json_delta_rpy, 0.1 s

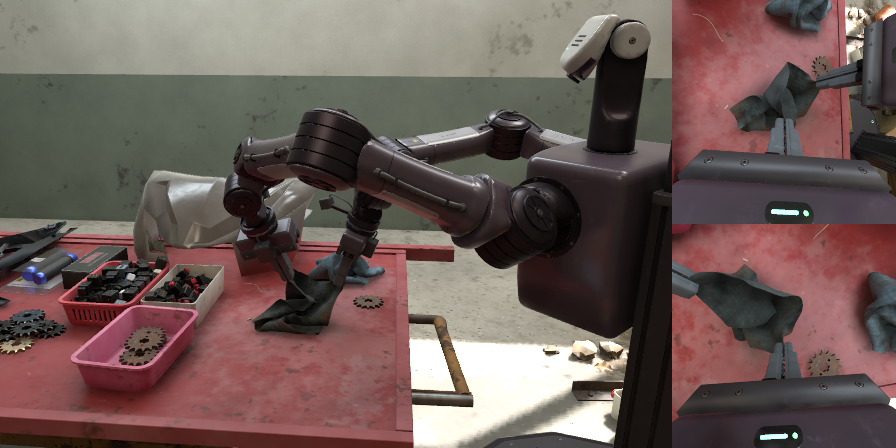R 502 196 83, 25 23 -94, 60 -80 -4, 2. L 516 323 126, 6 -47 -88, -76 -60 27, 2. Camera -409 958 587, 73 -61 -30, -64 -77 0

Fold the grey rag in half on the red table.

{"right": {"position": {"x": 0.3, "y": -1.4, "z": 17.6}, "rotation": {"roll": 0.1, "pitch": -0.2, "yaw": 3.8}, "grip": 0.00}, "left": {"position": {"x": 0.2, "y": 8.0, "z": 14.5}, "rotation": {"roll": 1.5, "pitch": -0.8, "yaw": -2.9}, "grip": 0.00}}
